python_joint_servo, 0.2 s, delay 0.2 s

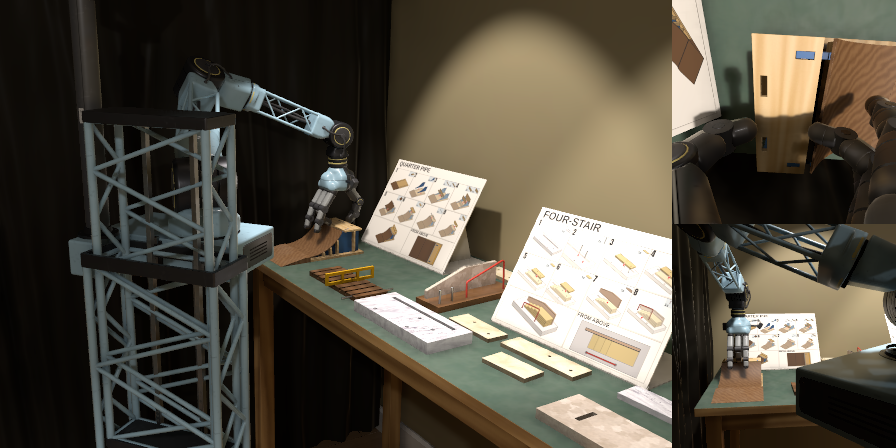R joints -38 64 -67 95 64 65 170, 773 -41 940, 1 -2 -100, -80 60 -2, 53, tips 0 -40 165, 30 94 177, 0 36 167, -30 96 176. Torso joints 536. Camera -1328 -897 1505, 90 37 -25, 38 -92 1
arm.servo_j([-0.664, 1.113, -1.163, 1.664, 1.109, 1.140, 2.974])
arm.gripper.move(0.053)
arm.move_thumb(0.000, -0.040, 0.165)
arm.move_index(0.030, 0.094, 0.177)
arm.move_middle(0.000, 0.036, 0.167)
arm.move_ring(-0.030, 0.096, 0.176)
torso.move(0.536)

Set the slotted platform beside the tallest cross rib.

arm.servo_j([-0.666, 1.112, -1.164, 1.666, 1.108, 1.137, 2.974])
arm.gripper.move(0.061)
arm.move_thumb(0.000, -0.041, 0.166)
arm.move_middle(0.000, 0.043, 0.171)
